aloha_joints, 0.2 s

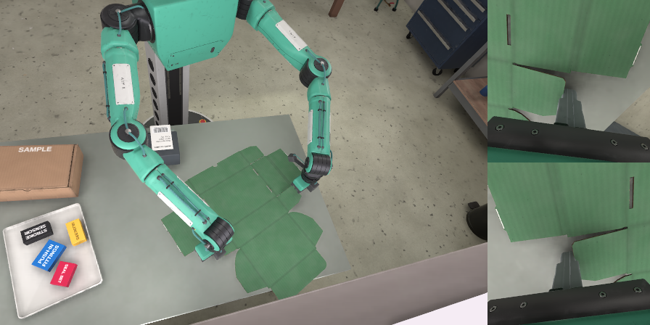R joints 79 23 -90 41 85 -80 15, 793 -291 14, -2 -2 -100, -7 100 -1, 0. L joints 80 15 -94 52 86 -79 42, 762 130 19, 0 1 -100, -8 100 1, 0. Torso joints 662. Base. Camera 976 -491 1058, -35 40 -85, 54 82 17
[1.397, 0.261, -1.636, 0.901, 1.499, -1.379, 0.731, 0.00, 1.370, 0.394, -1.566, 0.714, 1.491, -1.398, 0.257, 0.00, 0.662, 0.000, 0.000, 0.000]

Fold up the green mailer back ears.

[1.429, 0.243, -1.614, 0.908, 1.524, -1.404, 0.744, 0.00, 1.368, 0.395, -1.563, 0.720, 1.492, -1.394, 0.260, 0.00, 0.662, 0.000, 0.000, 0.000]
